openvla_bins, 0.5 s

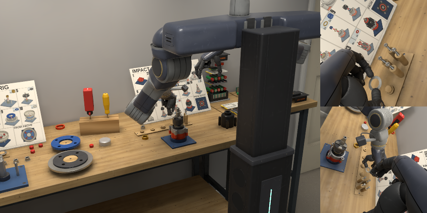R 233 -150 1694, 4 94 35, -99 8 -11, 82, tips 15 -2 124, 24 95 126, 6 95 125, -10 40 66, -22 39 59. L 57 37 1786, 3 93 36, -25 36 -90, 13, tips 18 -27 107, 18 -66 108, 6 -45 65, -10 -41 58, -22 -41 52. Base. Camera 743, -2 -93 -36

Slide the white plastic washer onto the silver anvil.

128 128 128 128 128 128 218 128 128 128 128 128 128 128 128 128 128 128 128 128 128 128 131 70 74 128 132 131 0 128 128 128 128 128 128 128 128 128 128 128 128 128 128 128 128 128 128
